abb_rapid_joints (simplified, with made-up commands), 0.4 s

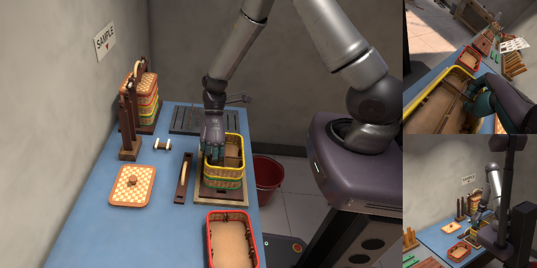R joints 28 52 0 105 -143 -53 25, 390 -84 114, -2 -1 -100, -12 99 -1, 12, tips 15 33 124, 23 60 125, 6 60 125, -10 40 66, -21 39 59. Torso joints 814. Base. Camera 398 548 717, 6 -77 -63, -99 -13 6
MoveAbsJ [28.2,51.9,0.2,105.5,-143.5,-52.8,25.0], v10, fine, tool0;
g_MoveTo 11.9;
Set_thumb [15.3,33.3,124.3];
Set_index [23.2,60.2,125.0];
Set_middle [6.3,60.2,125.4];
Set_ring [-9.5,40.3,65.7];
Set_little [-21.3,39.3,59.5];
Set_torso [813.8];
Set_base [0.0,0.0,0.0];

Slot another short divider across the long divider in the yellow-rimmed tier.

MoveAbsJ [30.1,43.3,-0.5,108.1,-142.8,-56.7,30.7], v150, fine, tool0;
g_MoveTo 11.5;
Set_thumb [15.5,33.9,124.8];
Set_index [23.7,60.5,124.8];
Set_middle [6.4,60.2,125.4];
Set_ring [-9.5,40.3,65.8];
Set_little [-21.1,39.3,59.5];
